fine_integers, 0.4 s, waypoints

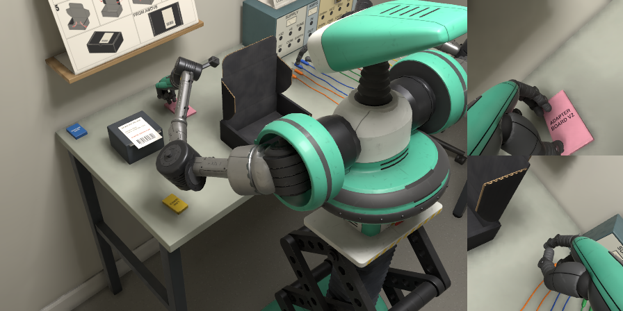R 459 -264 982, 0 -1 -100, 91 42 -1, 0, tips 33 78 94, 29 109 121, 5 40 64, -10 37 59, -22 37 54. L 666 131 885, 2 0 -100, -100 -2 -2, 45, tips 18 -15 125, 24 -75 125, 6 -75 125, -10 -40 66, -21 -39 60. Base. Camera -471 744 1862, 59 -43 -68, -59 -81 0
45950,-26378,98209,-16845,-26510,103,0,3268,7783,9440,2894,10947,12136,544,4013,6429,-979,3736,5909,-2214,3732,5449,66622,13070,88483,-22266,21914,-193,4487,1766,-1511,12513,2364,-7489,12544,614,-7508,12519,-980,-4037,6616,-2145,-3902,5974,0,0,0

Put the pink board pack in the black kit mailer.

45960,-26352,98175,-16844,-26507,109,1,3271,7778,9435,2900,10964,12130,533,4080,6416,-986,3741,5895,-2195,3742,5525,66824,13120,88307,-18897,24865,-98,7493,1496,-171,12396,2365,-9159,12550,615,-9152,12524,-1065,-4037,6607,-2083,-3977,5939,16,10,0
